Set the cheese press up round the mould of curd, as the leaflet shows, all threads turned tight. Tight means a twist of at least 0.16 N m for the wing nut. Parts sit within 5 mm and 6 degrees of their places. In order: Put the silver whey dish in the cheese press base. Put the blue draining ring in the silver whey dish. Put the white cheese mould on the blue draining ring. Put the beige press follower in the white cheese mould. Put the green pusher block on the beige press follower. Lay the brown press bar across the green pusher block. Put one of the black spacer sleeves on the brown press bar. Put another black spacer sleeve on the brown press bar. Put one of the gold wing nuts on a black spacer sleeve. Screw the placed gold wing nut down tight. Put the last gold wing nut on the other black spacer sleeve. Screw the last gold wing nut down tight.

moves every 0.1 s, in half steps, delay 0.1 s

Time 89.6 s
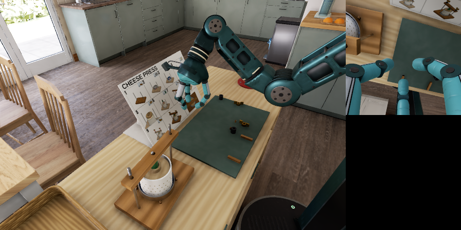C538 R515599395495600500578504562035t500474652i522513652m478513652e579576377

R544532577498538502500
R541532575498538502500
R542532577498536502500
R544534577498536502500
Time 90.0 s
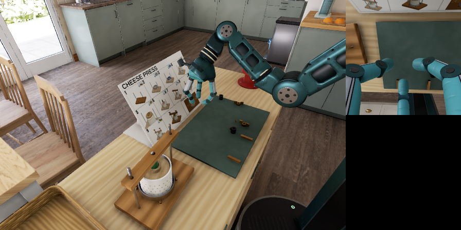C538 R522605409493600499591506542035t500474652i522513652m478513652e588579381

R544534577500538502500
R543532575500538502500
R541532575501536504500
R541532575501536504500
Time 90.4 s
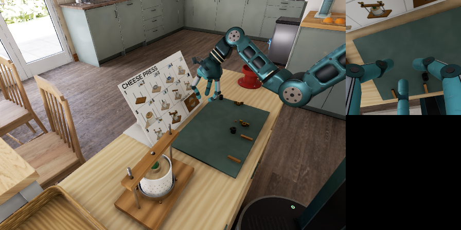C538 R533613427491600500599509513035t500474652i522513652m478513652e595582383

R543534575501538504500
R543534575500538502500
R543534575500538502500
R542532577501538504500
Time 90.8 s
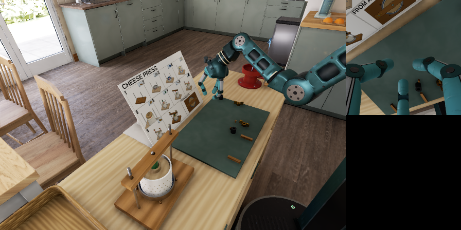C538 R542620443489599503598511485035t500474652i522513652m478513652e600582386

R541532575501536504500
R541532575503536504500
R541534575503536504500
R543536575503538504500
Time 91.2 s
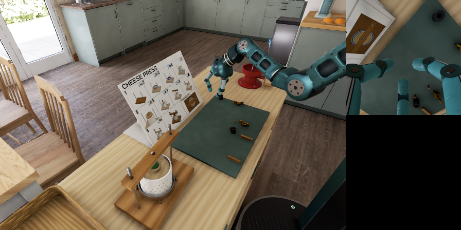C538 R550627460488599506590514460035t500474652i522513652m478513652e604581390

R543536573503538504500
R538534570503534504500
R535534562502530502500
R526528550502524502500
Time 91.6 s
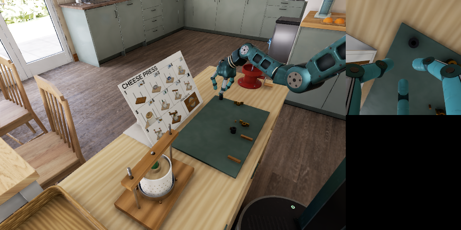C538 R559634475487599510577516438035t500474652i522513652m478513652e605578396

R519522533502518502500
R512514518502510500500
R506506509502506500500
R501502504
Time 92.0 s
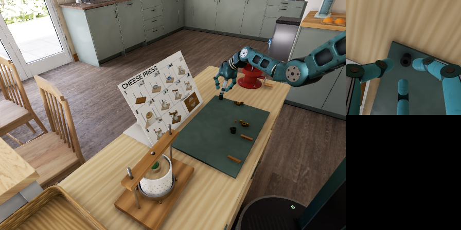C538 R563639482488599512569517430035t500474652i522513652m478513652e605575401

R500502500
hold
hold
R500522500
R498544498500498500500
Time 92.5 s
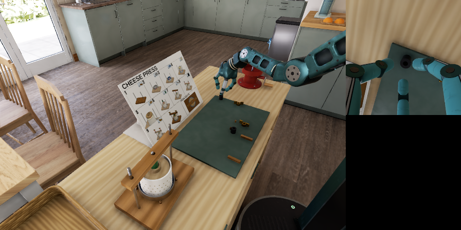C538 R563639482488598513568517429035t500474652i522513652m478513652e605575401

R498546498
R498536500
R500524500
R500514500
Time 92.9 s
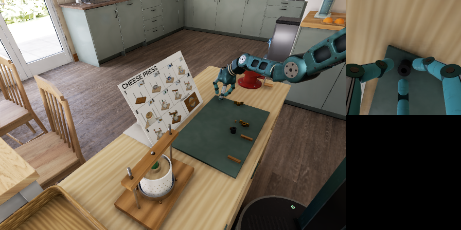C538 R563647482488599512569517430035t500474652i522513652m478513652e604573404

R500504500
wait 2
R500500500
Rt500503500i498499500m502499500
Rt500508500i493496500m507496500
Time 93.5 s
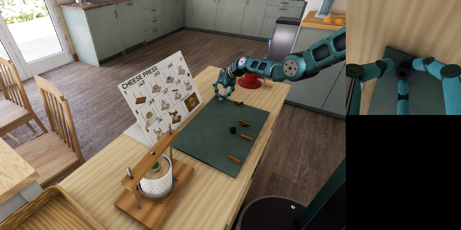C538 R563649482488598513569517430035t500474652i522513652m478513652e604572405

Rt500511500i490494500m510494500
Rt500503499i496498499m504498499
Rt500501500i499500500m501499500
Rt500503499i496498498m504498498
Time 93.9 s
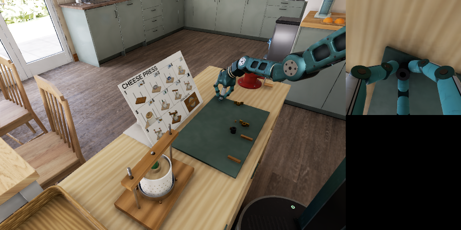C538 R563649482488598513569517430020t500482652i516509653m484509653e604572405

Rt500508497i491495496m509495496
Rt500511495i486492493m514492493
R500498500
R500486500
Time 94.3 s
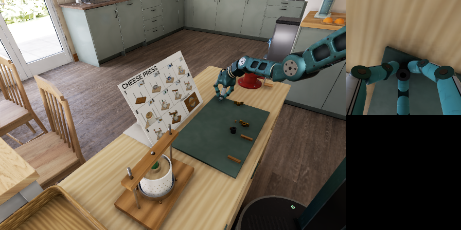C538 R563649482488598513569517430017t500484652i515509652m486508652e604572405

R500472500
R500462500
R500460498
R500468500
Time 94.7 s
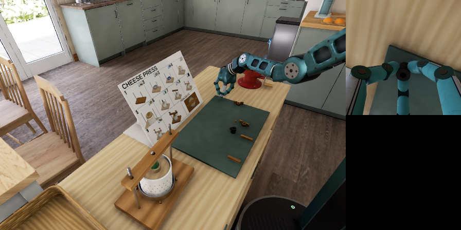C538 R563645482488598513569518430016t500484651i515508652m486508652e605574403

R500478500
R500490500
hold
hold
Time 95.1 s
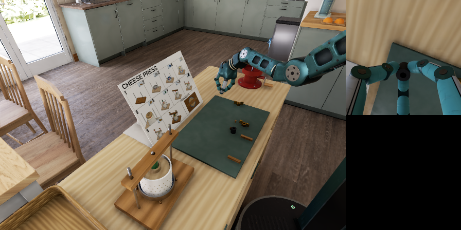C538 R563639482488598513569517430016t500484651i515508652m486508652e605575401

R488484480500494500500
R475468458500486500500
R463458436500480500500
R456454423498474500500
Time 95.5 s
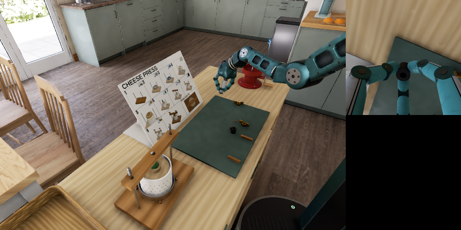C538 R560636478487598512572517433016t500484651i515508652m486508652e605577398

R450452414498472498500
R448454412498470498500
R446456411498470498500
R446456411498470498500
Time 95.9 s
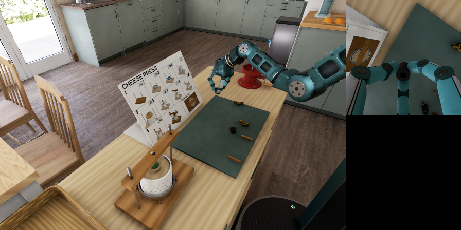C538 R550626461486599509584517448016t500484651i515508652m486508652e604582389

R446456411498470500500
R445458409498468500500
R445460409498468498500
R445458409500470498500
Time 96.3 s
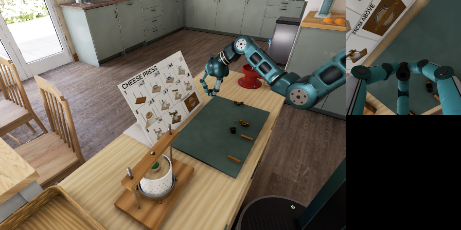C538 R539617441485599505593516468016t500484651i515508652m486508652e601584383

R446458411500470498500
R445460409498470498500
R445462409498470500500
R445462409498470500500
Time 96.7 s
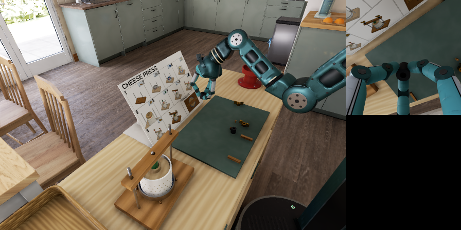C538 R527609422486599502598514489016t500484651i515508652m486508652e596584379

R445462409498470498500
R445462409500470498500
R445464407500470500500
R445466407500470500500
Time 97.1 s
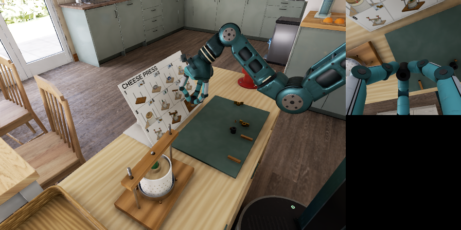C538 R516601403486599499598514511016t500484651i515508652m486508652e588581375

R445468407500470498500
R445468407500468498500
R443468407498468500500
R442472405498470500500
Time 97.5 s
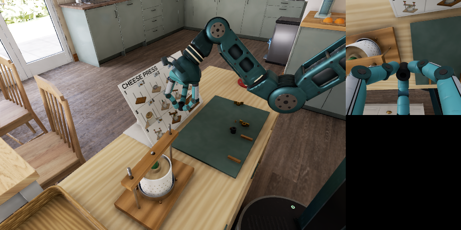C538 R504594383488599497594512533016t500484651i515508652m486508652e578577371

R442478405500470500500
R444484405500470500500
R442490403500470500500
R442494401500470500500
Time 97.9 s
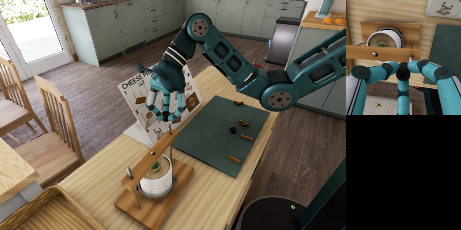C538 R492589363490599494584512553016t500484651i515508652m486508652e567570364

R442496403500470500500
R442496405500470500500
R448496410500472500500
R454498421500476500500
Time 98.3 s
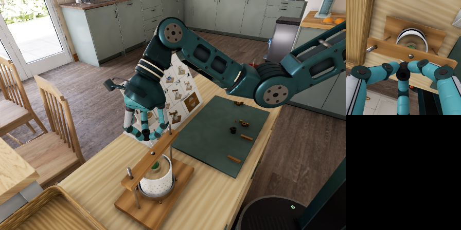C538 R482588345492599493573511568016t500484651i515508652m486508652e557560356

R464500442500482502500
R476500460500488502500
R486500478498492502500
R491500487
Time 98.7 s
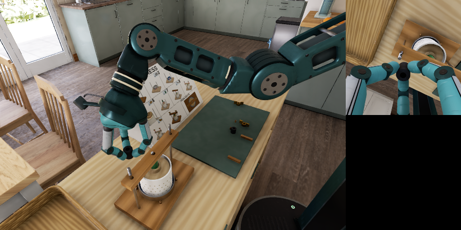C538 R472588329494600492560510579016t500484651i515508652m486508652e550550350

hold
R500500498500500500500
hold
hold
R500514500
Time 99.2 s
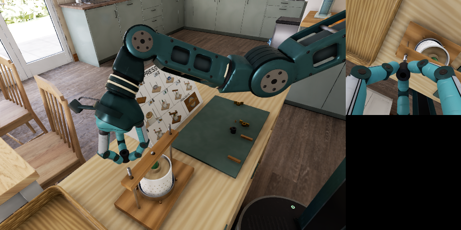C538 R471588327493599492559511580016t500484651i515508652m486508652e549549349

R500526500500500498500
R502528500
R500522500
R502522500
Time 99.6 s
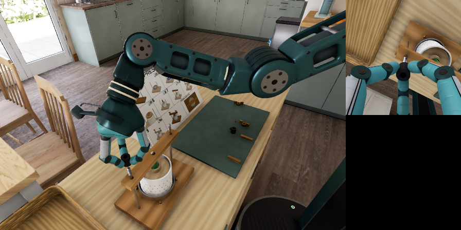C538 R471592327494599491559510580016t500484651i515508652m486508652e550549349

R500522500
R500528500
R500536500
R500542500
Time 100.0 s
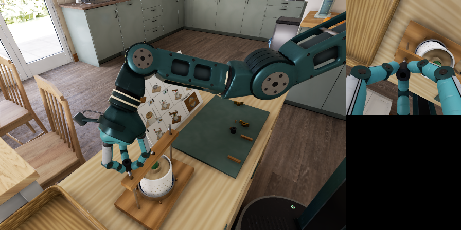C538 R471596327494599491559510580016t500484651i515508652m486508652e550550349

R500538500
R500526500
R500516500
R500508500
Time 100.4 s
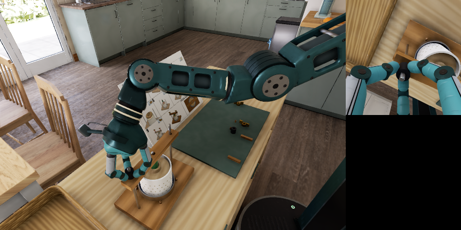C538 R471604327494599491559510580016t500484651i515508652m486508652e551551349

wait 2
R500498500
hold
Rt500507497i490495495m510495495
Rt500502499i496498498m504498498
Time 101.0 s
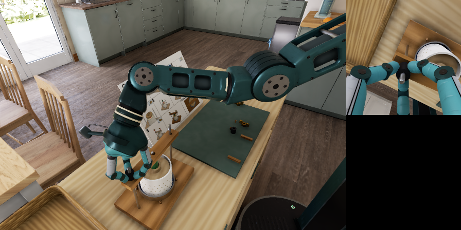C538 R471606327494599491559510580017t500484652i515508652m486508652e551552349

Rt500499500i501500500m499500500
Rt500499500i501501500m499501500
Rt500498500i501501500m499501500
Rt500498500i502501500m498501500
Rt500495500i505503500m495503500
Rt500495500
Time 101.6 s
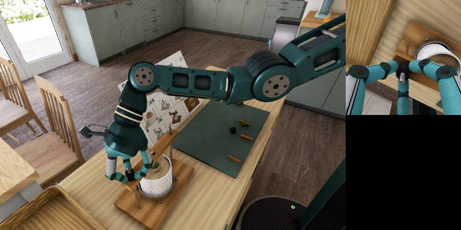C538 R471606327494599491559510580023t500481652i517510652m483510652e551552349

Rt500496500m496502500
Rt500497500
hold
hold
hold
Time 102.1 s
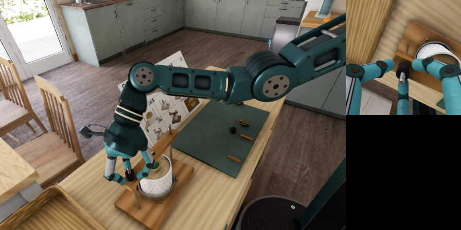C538 R471606327494599491559510580033t500475652i521512652m479512652e551552349

R500474500t500499500i501501500m499501500
R505450503
R514438509500506500500
R528444519502510498500
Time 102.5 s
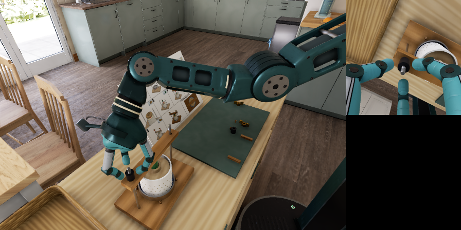C538 R472599327494599491559511580035t500474652i522513652m478513652e551552349

R547464533502516498500
R565486548502522498500
R579508560501526496500
R587520566503528495500
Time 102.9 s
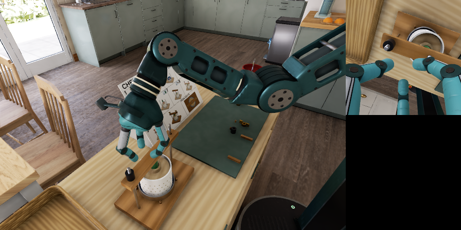C538 R482593335493600493569509572035t500474652i522513652m477513652e558561351

R589530568503528495500
R585534571502526498500
R581538572502526498500
R580540574503526495500
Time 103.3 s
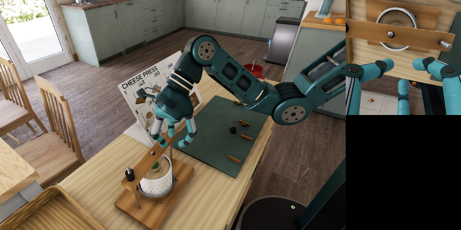C538 R498598348494600495581508559035t500474652i522513652m477513652e572575356

R578542574503524495500
R574544575501524496500
R574544575502524498500
R572544575502522498500
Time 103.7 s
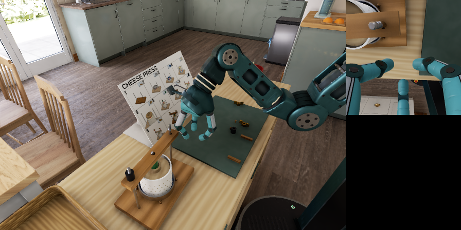C538 R517607366495600497591505541035t500474652i522513652m477513652e588585360

R572544575501522496500
R572544575501524496500
R572544575502524498500
R572546575502524498500
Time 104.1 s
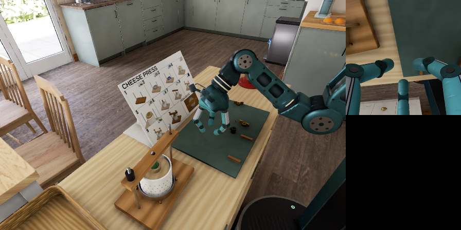C538 R532617382497600498597504525035t500474652i522513652m477513652e602590362

R572546575504524497500
R572546573501522496500
R572546573501522496500
R569548572502524498500
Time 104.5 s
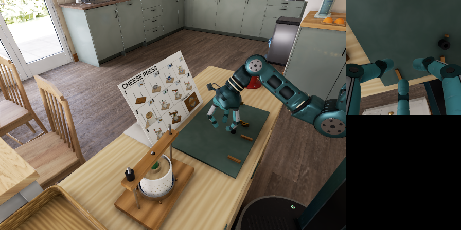C538 R547626398498600499600502508035t500474652i522513652m477513652e613592361

R564548567502522498500
R556542558502518498500
R541534543502514498500
R528526529502510498500
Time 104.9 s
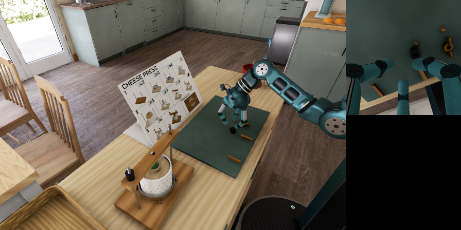C538 R560636411500600499600500493035t500474652i522513652m477513652e618592360

R516516517
R508508509502502500500
R503504504
hold
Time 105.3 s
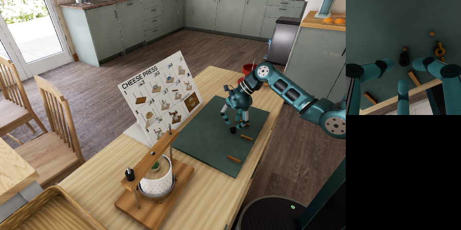C538 R564639414500600500599500490035t500474652i522513652m477513652e619593360

hold
hold
R500522500500502500500
R502542500
R504544497
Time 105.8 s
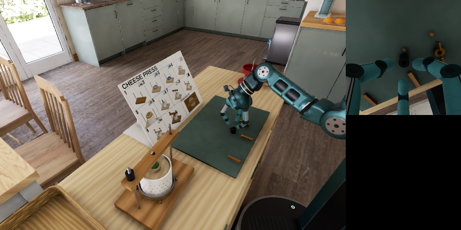C538 R564640414500600500599500489035t500474652i522513652m477513652e619593359

R502534500
R500524500
R500514500
R500506500498500500500
